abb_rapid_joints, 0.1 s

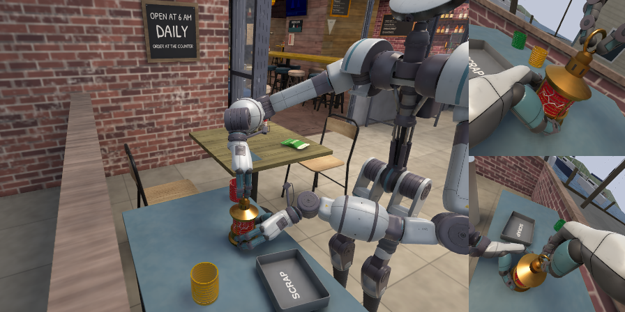R joints 59 44 -54 101 72 -63 -13, 678 -118 202, 1 2 -100, 53 85 2, 7, tips 21 45 153, 34 72 155, 9 73 154. L joints 30 19 -57 96 -26 -51 132, 667 -106 26, 50 -67 -55, -81 -59 -1, 87, tips 25 -5 153, 35 -110 154, 11 -115 154. Torso joints 559. Camera 1137 555 694, -49 -77 -41, -85 53 2
T_ROB_R: MoveAbsJ [59.4,43.9,-54.0,101.1,72.4,-63.3,-13.4], vmax, fine, tool0;
T_ROB_R: g_MoveTo 6.8;
T_ROB_R: Set_thumb [20.7,45.3,153.0];
T_ROB_R: Set_index [33.9,72.3,154.8];
T_ROB_R: Set_middle [9.5,72.7,154.3];
T_ROB_L: MoveAbsJ [30.0,19.2,-57.4,96.2,-26.2,-50.7,131.9], vmax, fine, tool0;
T_ROB_L: g_MoveTo 87.2;
T_ROB_L: Set_thumb [25.0,-4.7,153.3];
T_ROB_L: Set_index [35.3,-110.0,154.4];
T_ROB_L: Set_middle [11.4,-114.5,153.9];
Set_torso [559.4];

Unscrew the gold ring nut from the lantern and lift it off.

T_ROB_R: MoveAbsJ [59.6,43.7,-53.9,100.6,72.5,-63.4,-13.6], vmax, fine, tool0;
T_ROB_R: Set_thumb [21.7,45.3,153.0];
T_ROB_R: Set_index [33.9,72.4,154.9];
T_ROB_R: Set_middle [9.0,72.5,155.0];
T_ROB_L: MoveAbsJ [30.1,19.0,-57.4,95.5,-25.5,-50.5,131.9], vmax, fine, tool0;
T_ROB_L: g_MoveTo 72.8;
T_ROB_L: Set_thumb [23.4,-40.9,150.4];
T_ROB_L: Set_index [32.8,-90.3,153.5];
T_ROB_L: Set_middle [8.6,-96.4,152.9];
